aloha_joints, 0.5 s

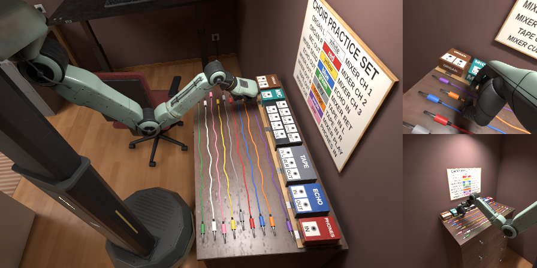R joints 55 26 98 5 -84 18, 495 -510 43, 25 9 -97, 39 -92 1, 9, tips 22 36 129, 24 77 131, 8 52 89, -13 48 80. Torso joints 682. Base. Camera -319 -712 797, 57 32 -76, 36 -92 -12
[0.968, 0.453, 1.715, 0.082, -1.468, 0.311, 0.08, 0.022, 0.036, 0.129, 0.024, 0.077, 0.131, 0.008, 0.052, 0.089, -0.013, 0.048, 0.080, 0.682, 0.000, 0.000, 0.000]

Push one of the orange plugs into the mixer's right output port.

[0.963, 0.442, 1.698, 0.079, -1.438, 0.313, 0.08, 0.022, 0.037, 0.129, 0.024, 0.076, 0.131, 0.008, 0.052, 0.090, -0.013, 0.048, 0.080, 0.682, 0.000, 0.000, 0.000]
